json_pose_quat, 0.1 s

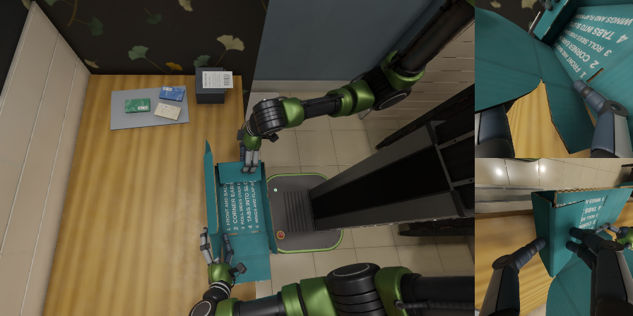R 417 -95 936, 16 49 -86, -16 87 47, 33, tips 0 -22 145, 12 32 147, -12 26 147. L 511 126 907, 5 -95 -30, -57 22 -79, 70, tips 0 40 145, 12 -47 147, -12 -46 146. Base. Camera 505 143 1675, -8 -33 -94, -100 6 7
{"right": {"position": [0.417, -0.095, 0.936], "rotation": [0.095, -0.056, 0.962, 0.250], "gripper": 0.033, "thumb": [0.000, -0.022, 0.145], "index": [0.012, 0.032, 0.147], "middle": [-0.012, 0.026, 0.147]}, "left": {"position": [0.511, 0.126, 0.907], "rotation": [0.157, 0.257, -0.765, 0.569], "gripper": 0.070, "thumb": [0.000, 0.040, 0.145], "index": [0.012, -0.047, 0.147], "middle": [-0.012, -0.046, 0.146]}, "base": [0.000, 0.000, 0.000]}

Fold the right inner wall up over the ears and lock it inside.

{"right": {"position": [0.417, -0.095, 0.937], "rotation": [0.090, -0.060, 0.961, 0.256], "thumb": [0.000, -0.021, 0.145], "index": [0.012, 0.031, 0.147]}, "left": {"position": [0.505, 0.127, 0.901], "rotation": [0.143, 0.242, -0.769, 0.574], "gripper": 0.080, "thumb": [0.000, 0.054, 0.145], "index": [0.012, -0.043, 0.147], "middle": [-0.012, -0.044, 0.146]}}
